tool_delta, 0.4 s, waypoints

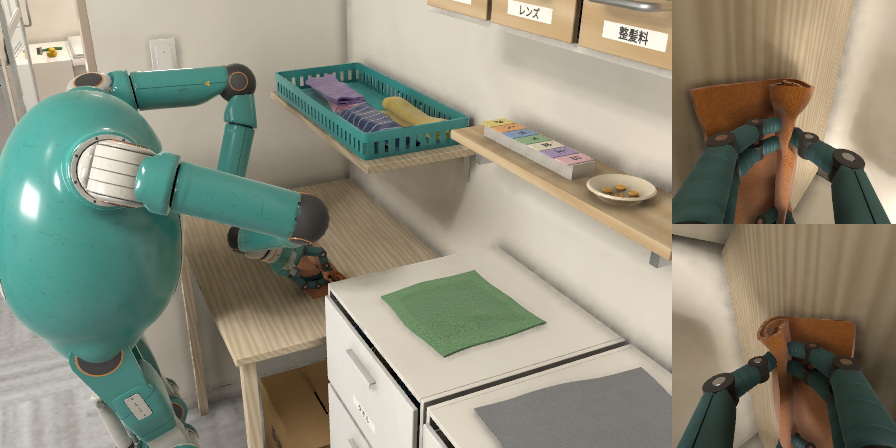R -50 833 1454, 73 60 33, -56 80 -23, 6, tips 0 -13 145, 12 10 145, -12 9 145. L -112 834 1594, 74 61 28, 56 -80 24, 5, tips 0 12 144, 12 -10 145, -12 -10 145. Base. Camera 868, -1 43 90, 100 3 0

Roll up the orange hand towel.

R499509493490500501494t500515493i500492497m500493497 L500491492510500499495t500487494i500507497m500509497 B500500500
